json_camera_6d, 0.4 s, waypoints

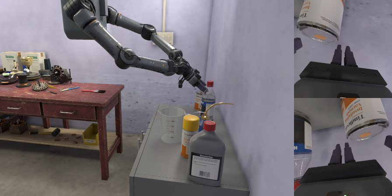R 363 -46 1319, 75 66 8, 18 -31 93, 14. L 386 -90 1450, 75 65 8, 17 -31 93, 14. Base. Camera 520, 1 -95 -32
{"right": {"position": [0.363, -0.046, 1.319], "rotation": [-0.638, 0.685, 0.351, 0.177, -0.313, 0.933], "gripper": 0.014}, "left": {"position": [0.386, -0.090, 1.450], "rotation": [-0.634, 0.691, 0.348, 0.169, -0.315, 0.934], "gripper": 0.014}, "base": [0.000, 0.000, 0.000]}

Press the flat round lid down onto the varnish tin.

{"right": {"position": [0.363, -0.049, 1.319], "rotation": [-0.638, 0.685, 0.351, 0.177, -0.313, 0.933], "gripper": 0.014}, "left": {"position": [0.386, -0.093, 1.448], "rotation": [-0.634, 0.691, 0.347, 0.170, -0.314, 0.934], "gripper": 0.014}, "base": [0.000, 0.000, 0.000]}
